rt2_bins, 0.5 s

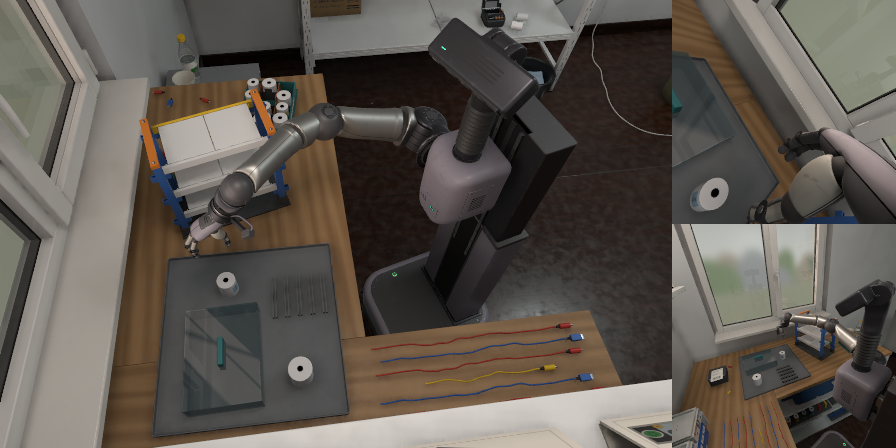R 686 -58 231, 0 0 -100, 100 -7 0, 61, tips 13 2 105, 20 75 105, 6 76 105, -8 34 55. Base. Camera 619 578 1207, -20 -50 -84, -93 37 0

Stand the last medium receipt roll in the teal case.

0 128 129 47 127 128 147 62 128 128 128 128 128 128 128 128 128 128 128 128 128 128 128
